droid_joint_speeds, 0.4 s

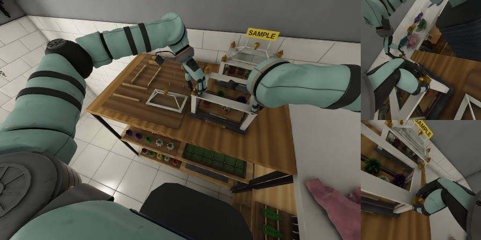R joints 99 50 -78 120 109 -128 164, 485 -101 150, 1 0 -100, 88 -48 1, 18, tips 10 25 104, 19 55 105, 3 56 105. L joints 91 58 -72 87 153 -86 -43, 511 118 149, 1 -1 -100, 35 94 -1, 17, tips 13 -26 104, 21 -57 105, 5 -54 105. Torso joints 205. Base. Head 20 47. Camera 160 29 493, 50 23 -83, 34 -94 -6

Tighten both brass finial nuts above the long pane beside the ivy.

[-0.01, -0.01, 0.00, -0.02, -0.01, 0.01, -0.02, 0.69, 0.001, -0.011, 0.001, -0.001, 0.012, 0.001, 0.000, 0.010, 0.000, 0.00, -0.01, 0.00, -0.03, 0.01, -0.01, -0.01, 0.70, 0.001, 0.011, 0.002, -0.001, -0.013, 0.000, -0.001, -0.013, 0.001, 0.000, 0.000, 0.000, 0.000, 0.00, 0.00]
